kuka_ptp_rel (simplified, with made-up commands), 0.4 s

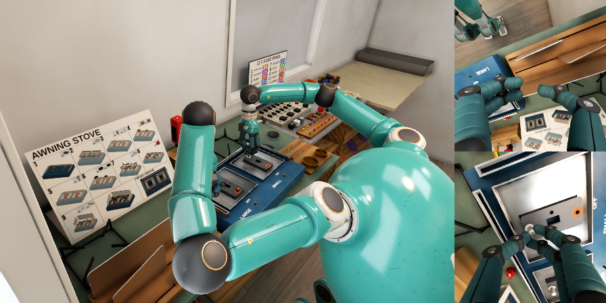R joints 127 38 -80 75 -75 93 69, 543 0 105, -9 0 -100, -99 6 9, 0, tips 0 -7 145, 12 12 147, -12 -1 143. L joints 148 120 -87 125 -63 110 116, 330 391 224, 0 0 -100, 25 97 0, 20, tips 0 19 129, 12 -18 131, -12 -18 131. Torso joints 347. Base. Camera -137 725 752, 62 -56 -55, -64 -76 5

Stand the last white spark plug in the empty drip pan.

R: PTP_REL {A1 -0.64, A2 -0.40, A3 -0.30, A4 -0.53, A5 -0.50, A6 -0.58, A7 -0.40}
R: GRIP(0.1)
L: PTP_REL {A1 -0.04, A2 -0.07, A3 -0.04, A4 -0.10, A5 -0.04, A6 -0.03, A7 -0.05}
L: GRIP(20.5)
